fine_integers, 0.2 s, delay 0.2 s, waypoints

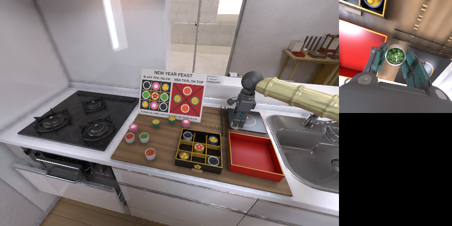R 787 -272 126, 0 0 -100, 100 -10 0, 48. Base. Camera 136 10 654, 78 10 -61, 13 -99 0
78662,-27215,12609,-23248,-21124,-54,4768,0,0,0

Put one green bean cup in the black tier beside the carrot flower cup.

72364,-21740,16285,-23236,-21176,-4,4704,14,0,-2
